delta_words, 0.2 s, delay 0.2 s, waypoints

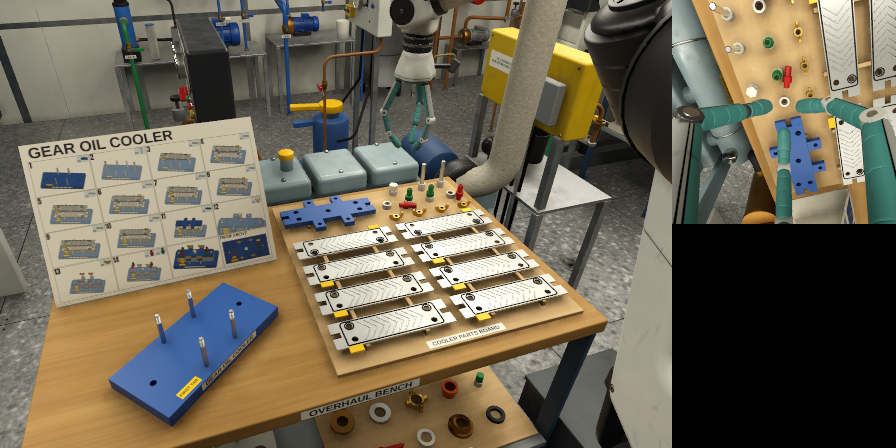R 166 452 993, 0 100 -1, -44 -1 -90, 30, tips 0 -21 200, 18 11 199, -18 11 199. Base. Camera 1483, 0 56 83, 100 -1 0

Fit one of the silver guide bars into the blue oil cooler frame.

R right 86 down 42 away 79 cw 4 open 1t500500500i500501501m500501501 B500500501
